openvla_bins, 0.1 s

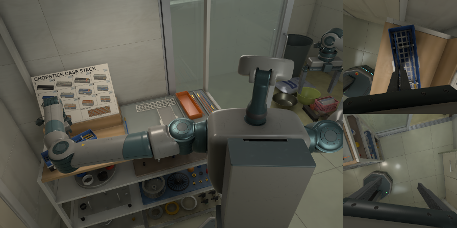R 694 -114 1163, 7 79 61, 99 0 -11, 128. L -526 163 1257, 6 79 61, -63 -44 64, 4. Base. Camera 951, -7 -79 -61

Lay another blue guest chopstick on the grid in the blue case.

128 128 128 128 128 128 255 128 131 130 128 128 128 0 128 128 128
